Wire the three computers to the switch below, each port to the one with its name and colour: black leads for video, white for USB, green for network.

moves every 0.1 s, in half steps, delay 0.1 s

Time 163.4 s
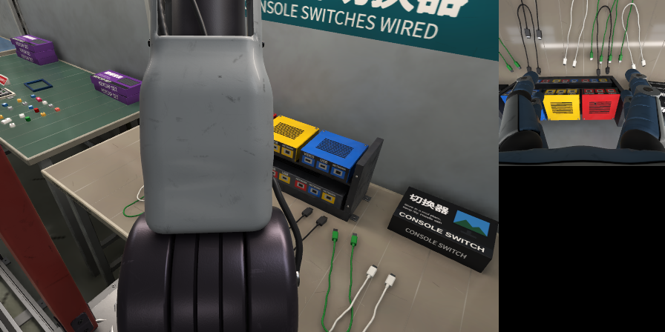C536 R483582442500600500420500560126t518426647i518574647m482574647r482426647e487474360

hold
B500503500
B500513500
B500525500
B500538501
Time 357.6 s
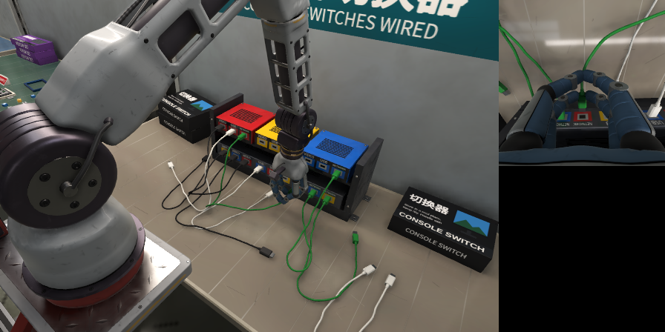C536 R529649422500600501420500560000t518498646i518507647m482512646r482488646e500499395

R511512517
hold
hold
R500500500
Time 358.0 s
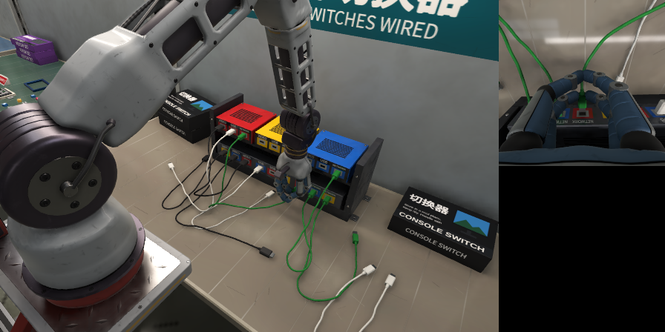C536 R531651425501600501420500560000t518498646i518507647m482512646r482488646e501503397

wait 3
R505502503
R507502507
R506502509
R504500508
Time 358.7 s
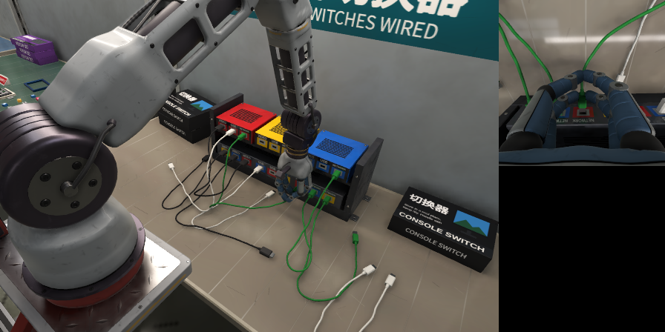C536 R532651426501600501420500560000t518498646i518507647m482512646r482488646e501503398

R506500506
R504500505
R504500505
R504500505
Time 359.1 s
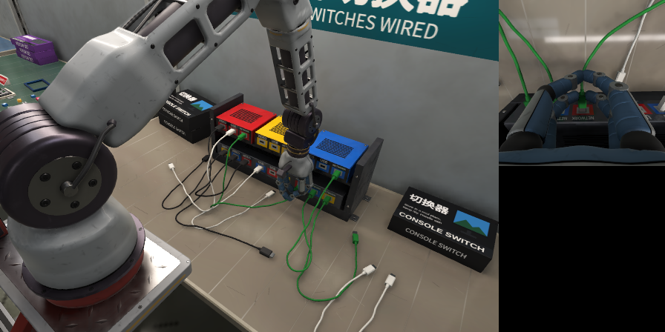C536 R533651428501600501420500560000t518498646i518507647m482512646r482488646e502504398

hold
hold
R506500506
R508498510
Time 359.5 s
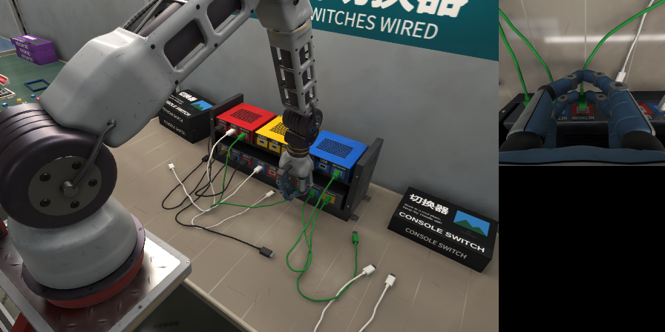C536 R533651428501600501420500560000t518498646i518507647m482512646r482488646e502504398

R508498510
R508498510
R510500511
R510498514
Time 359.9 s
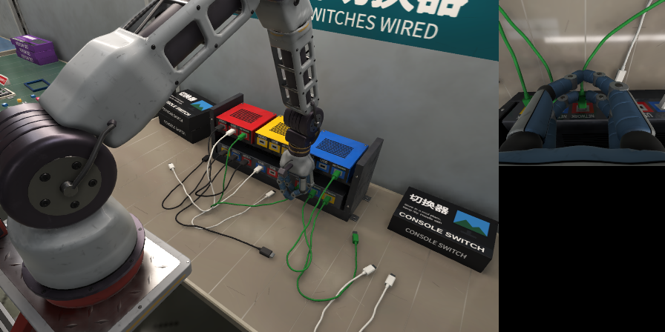C536 R534651429500600501420500560000t518498646i518507647m482512646r482488646e502505398

R513498516
R514498519
R512498515
R513498516
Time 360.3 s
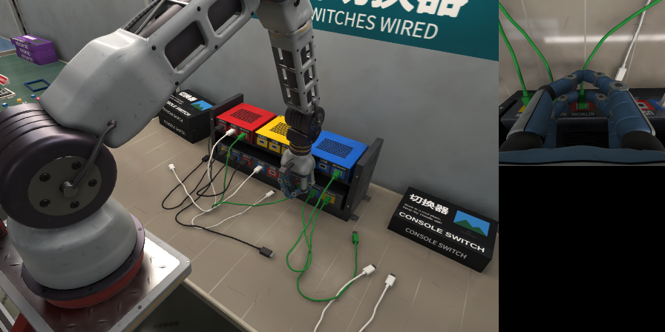C536 R535651430500600500420500560000t518498646i518507647m482511646r482488646e502505399

R513498516
hold
hold
R507498507t500534472i500451454m500452461r500548461
R502498501t500516488i500470479m500470482r500530482
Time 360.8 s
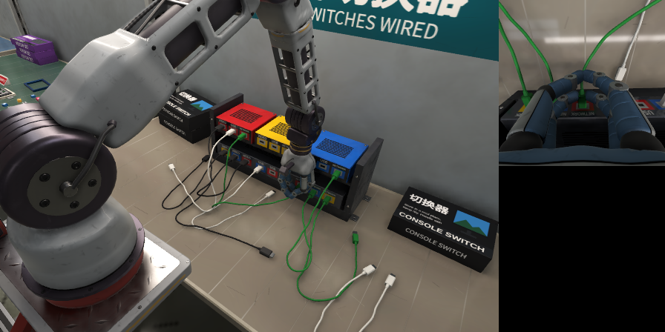C536 R535651430500600500420500560000t518498646i518507647m482512646r482488646e502506399

R500498500t500492499i500501496m500497498r500503498
Rt500483501i500513500m500508501r500492501
Rt500483501i500516500m500509500r500492500
Rt500489501i500514501m500509500r500492500
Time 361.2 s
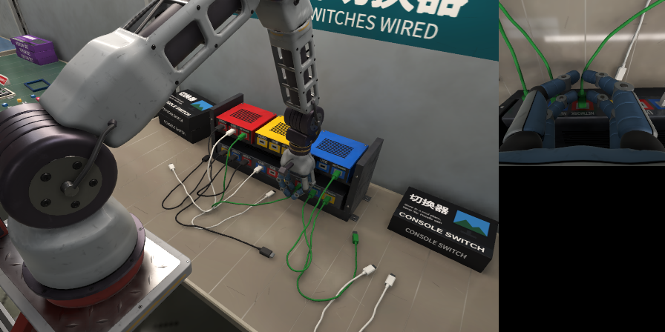C536 R535651430501600501420500560010t519486646i518512646m482516646r482484646e502505399

Rt500497500i500505500m500504500r500497500
Rm500500501
Rm500499500r500501500
hold
R498498499t500497500i500502500m500502499r500498500
R494486491t500496500i500503500m500503500r500497500
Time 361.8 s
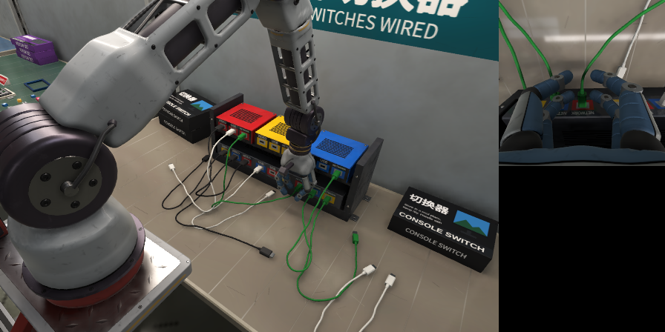C536 R535650430501600501420500560025t519480646i518521646m482521646r482479646e502505398

R485472483
R468464484
R448466495m500501500
R434496521499500502500
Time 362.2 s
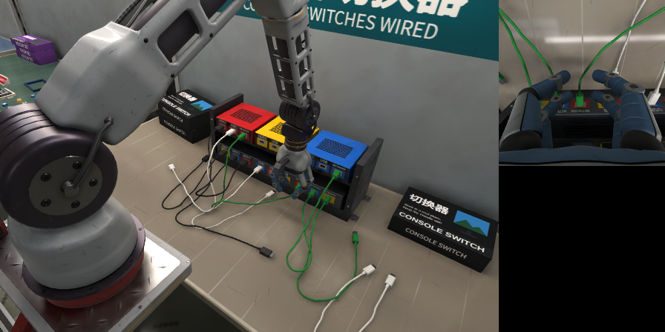C536 R529644427501600502420500560032t519476646i518524646m482523646r482477646e499499396

R430530545
R441554550497502501500
R460558543
R483554530499500502500
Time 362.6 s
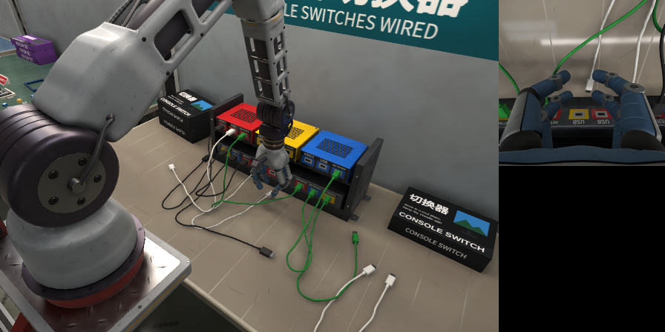C536 R516651435501600500420501561032t519476646i518524646m482524646r482477646e492501404

R498540513
R504520505
R503506502
R502500501
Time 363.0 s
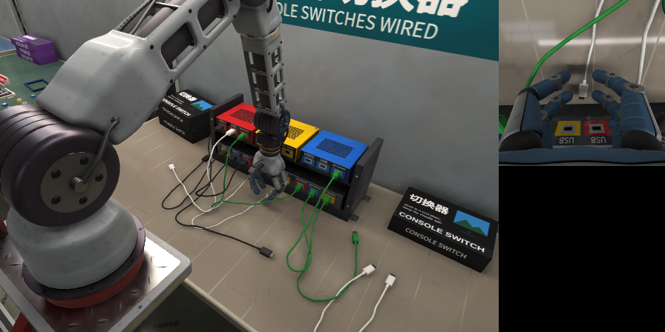C536 R515658438500600500420500560032t519476646i518524646m482524646r482477646e492509410

hold
hold
R500512500
R500524500
R501530498
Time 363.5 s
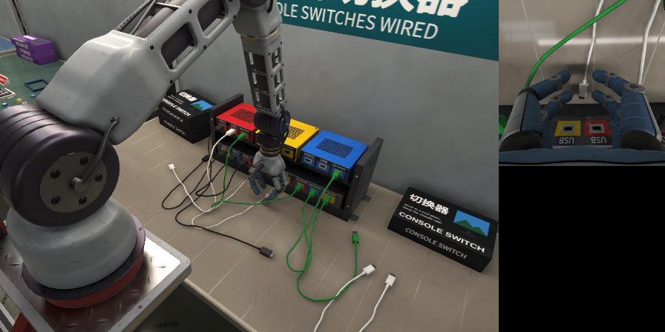C536 R515659438500600500420500560032t519476646i518524646m482524646r482477646e493510410

R501526498
R500516500
hold
R500502500
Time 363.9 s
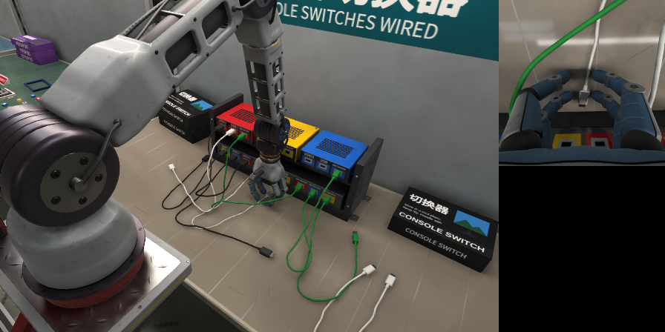C536 R515664438500600500420500560032t519476646i518524646m482524646r482477646e494514411

Ri500501501r500499501
Rm500501501
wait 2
R500504500t500503500i500497500m500497500r500503500
Rt500504500i500495500m500495500r500505500
Rt500504500
Rt500504500i500495500m500495500r500505500
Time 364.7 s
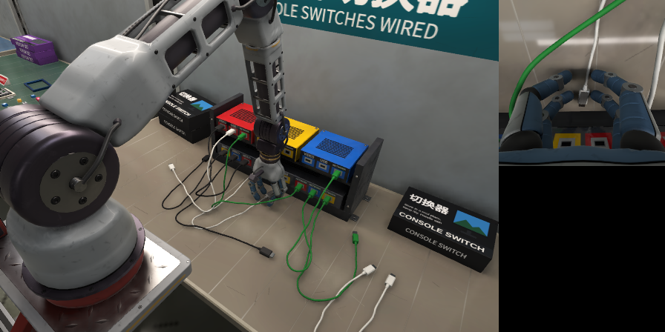C536 R515664438500600500420500560026t519479646i518521647m482521647r482479647e494514411

Rt500504500i500495500m500495500r500505500
Rt500504500i500495500m500495500r500505500
Rt500504500i500495500m500495500r500505500
Rt500504500i500495500m500495500r500505500
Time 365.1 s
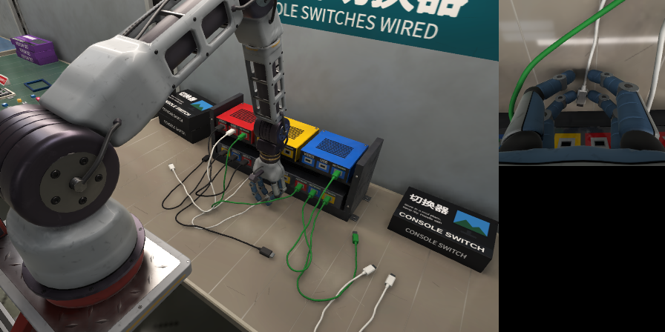C536 R515664438500600500420500560018t519483646i518517646m482517647r482483647e494514411

Rt500504500i500495500m500498500r500501500
R500504500t500504500i500495500m500500499
Rt500504501i500495500
Rt500504500i500495500
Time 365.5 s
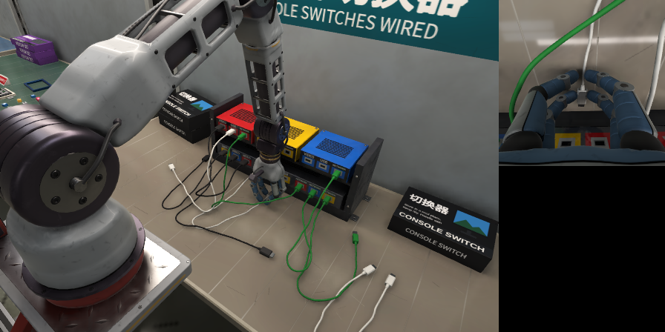C536 R515664438500600500420500560006t519489646i518511647m482516647r482484647e494514411

Rt500505500i500495500
Rt500505500i500495500m500501501
Rt500505500i500494500
Rt500506499
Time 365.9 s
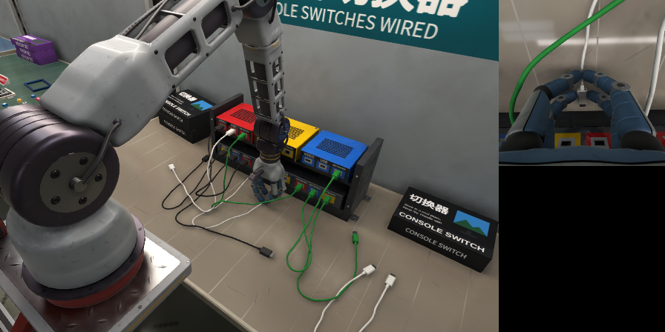C536 R515664438500600500420500560000t519493647i518508647m482517647r482484647e494514411

Rt500507499i500493499
Rt500511495i500485493m500487495r500512495
Rt500526483i500464475m500464480r500535480
Rt500538469i500449453m500450461r500549461
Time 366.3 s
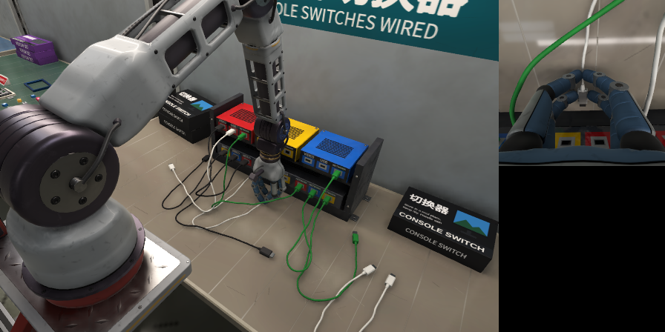C536 R515664439500600500420500560000t519495648i518508648m482515646r482487646e494514411

Rt500541465i500446446m500448455r500551455
Rt500541466i500447447m500449456r500550456
hold
R500502500t500538468i500448448r500550457
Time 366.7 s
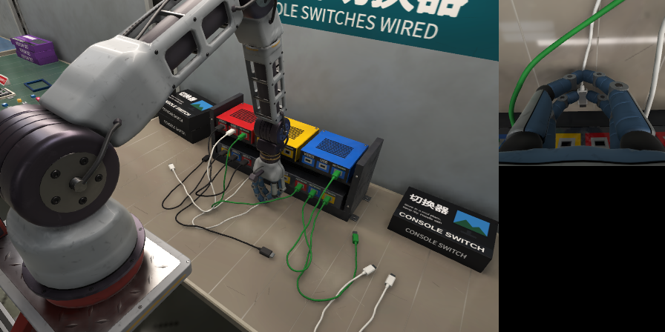C536 R515664438500600500420500560000t518498646i518506647m482514646r482488645e494514411

R498488496
R496468492
R502442487
R511422476
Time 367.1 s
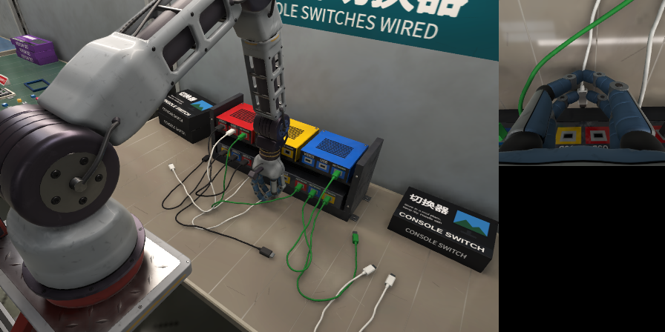C536 R515659437500600500420500560000t519497646i518506647m482514646r482488645e493511410

R529416467
R548422460501498498500
R558426455
R561428454500498500500
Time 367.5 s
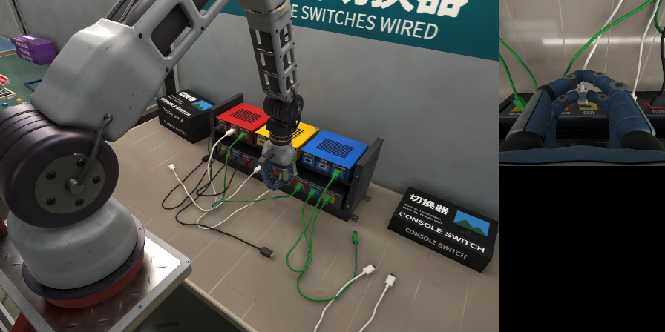C536 R523642430501600501420500560000t519497646i518506647m482514646r482488645e493497400

R563430455500498500500
R563430455500498500500
R561438459500498500500
R559454469
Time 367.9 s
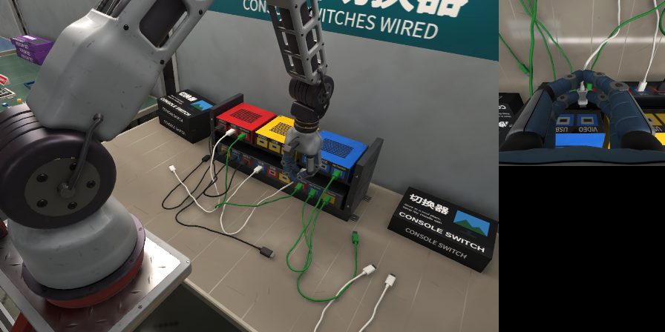C536 R534628421501600501419500559000t519497646i518506647m482514646r482488645e495486387

R543484490
R526512508
R511518512
hold
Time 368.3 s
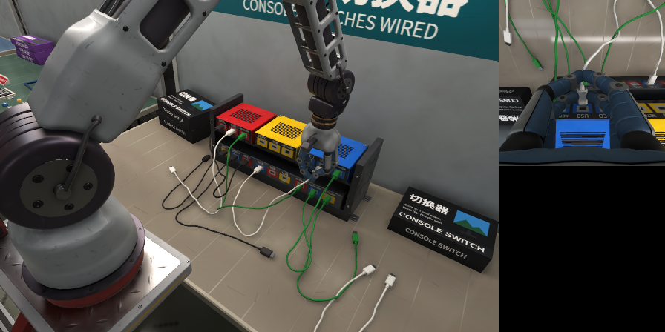C536 R544625418500600501419500558000t519497646i518506647m482514646r482488645e498486383

hold
hold
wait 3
R502502504500502500500
R504502508502504501500
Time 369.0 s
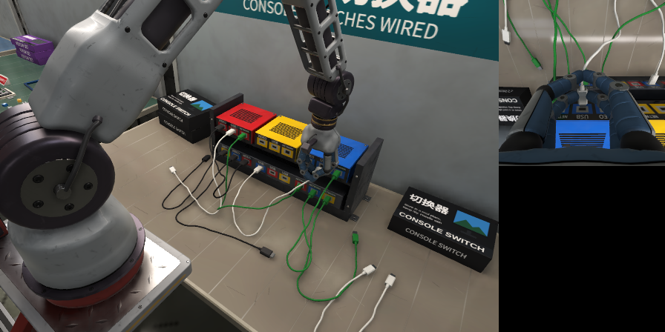C536 R544625418501600501419500559000t519497646i518506647m482514646r482488645e498487383

R506502509
R506502506
R504502505
R504500505
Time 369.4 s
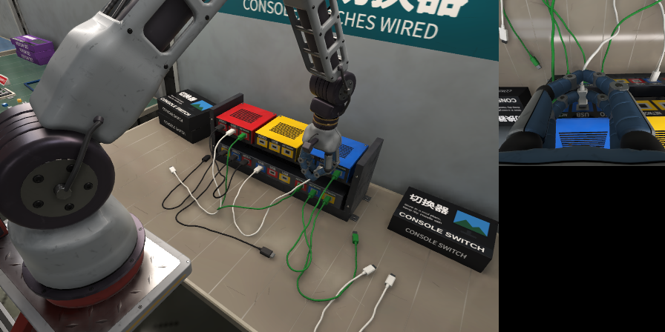C536 R545625420500600502420499560000t519497646i518506647m482514646r482488645e499488384

R506498506
R506498506
hold
hold
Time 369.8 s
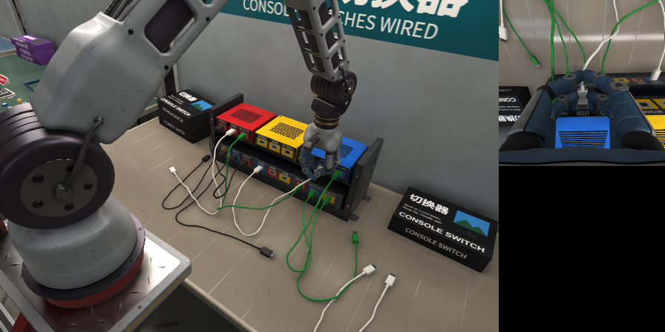C536 R546625421500600501420499560000t519497646i518506647m482514646r482488645e499489384

R506498506
R506496509
R508496510
R510496514
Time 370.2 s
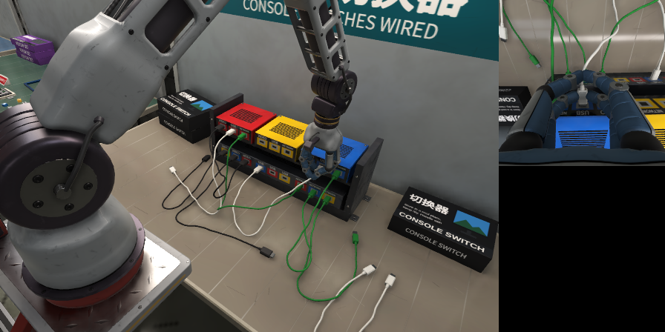C536 R546625421500600501420499560000t519497646i518506647m482513646r482488645e499489385

R512498515
R512498515
R515496517
R514496519
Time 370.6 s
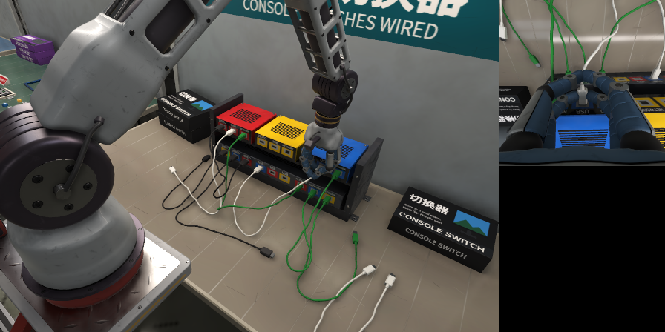C536 R546625422499600501420499560000t519497646i518506647m482513645r482488645e500490385

hold
R510496514
hold
hold
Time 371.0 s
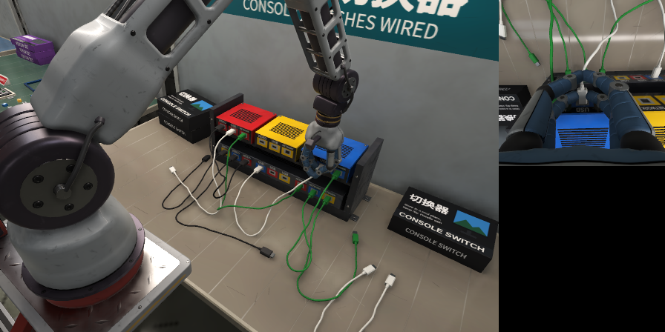C536 R547625422499600501420499560000t519497646i518506647m482513645r482488645e500490385

R506496506t500534473i500451455m500453463r500547463
R500496500t500516488i500471479m500470483r500530483
R500496500t500491499i500502497m500497498r500503499
Rt500482501i500515500m500508501r500492501
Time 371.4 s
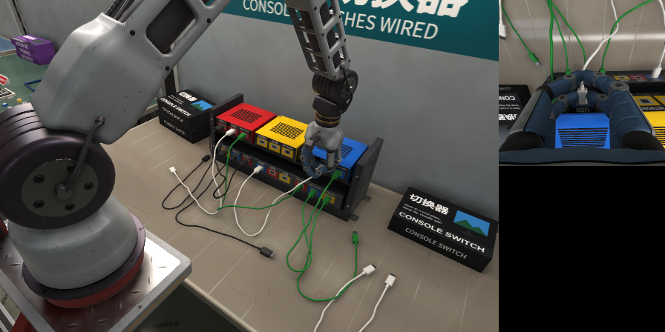C536 R547625422500600501420499560000t519496645i518506646m482513646r482487646e500489385

Rt500481502i500518501m500509501r500491501
Rt500489502i500514502m500508501r500492501
Rt500497500i500505500m500503500r500497500
Rt500501500
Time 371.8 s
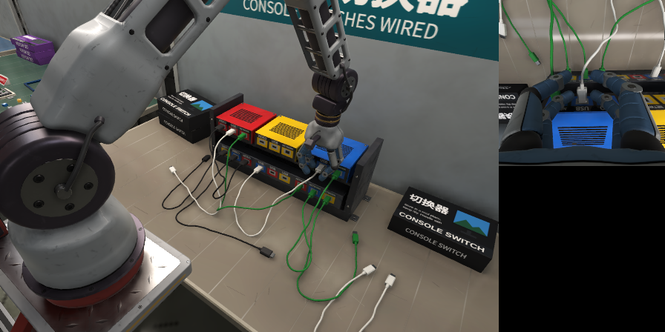C536 R547625422500600502420499560028t519478647i518522647m482522647r482478647e499489385

Ri500499500m500499500r500501500
hold
R499498497t500498500i500502500m500502500r500498500
R492484490i500502500m500502500
R483470479
R471462464500506500500
